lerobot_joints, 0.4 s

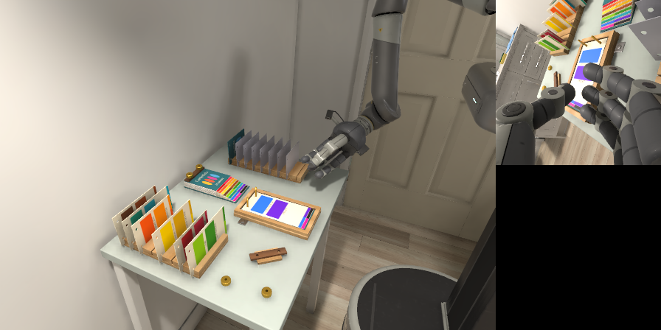R joints 37 68 9 129 84 71 -72, 485 71 113, 56 73 -39, 22 -59 -78, 7, tips 0 -16 176, 30 14 178, 0 15 178, -30 14 178. Torso joints 892. Base. Camera 369 869 599, 32 -79 -53, -93 -37 -1
{"j1.pos": 37.5, "j2.pos": 68.2, "j3.pos": 9.4, "j4.pos": 128.7, "j5.pos": 83.6, "j6.pos": 71.4, "j7.pos": -71.6, "grip.pos": 5, "thumb_x.pos": 0.0, "thumb_y.pos": -16.1, "thumb_z.pos": 175.8, "index_x.pos": 30.3, "index_y.pos": 14.1, "index_z.pos": 178.0, "middle_x.pos": 0.0, "middle_y.pos": 14.6, "middle_z.pos": 178.2, "ring_x.pos": -30.3, "ring_y.pos": 14.0, "ring_z.pos": 178.1, "t1.pos": 891.8, "forward.pos": 0.0, "left.pos": 0.0, "turn_left.pos": 0.0}

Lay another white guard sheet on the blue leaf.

{"j1.pos": 37.2, "j2.pos": 60.3, "j3.pos": 6.1, "j4.pos": 124.8, "j5.pos": 74.5, "j6.pos": 67.0, "j7.pos": -77.4, "grip.pos": 5, "thumb_x.pos": 0.0, "thumb_y.pos": -16.4, "thumb_z.pos": 175.8, "index_x.pos": 30.3, "index_y.pos": 13.4, "index_z.pos": 178.3, "middle_x.pos": 0.0, "middle_y.pos": 14.7, "middle_z.pos": 178.3, "ring_x.pos": -30.3, "ring_y.pos": 14.4, "ring_z.pos": 178.3, "t1.pos": 891.8, "forward.pos": 0.0, "left.pos": 0.0, "turn_left.pos": 0.0}
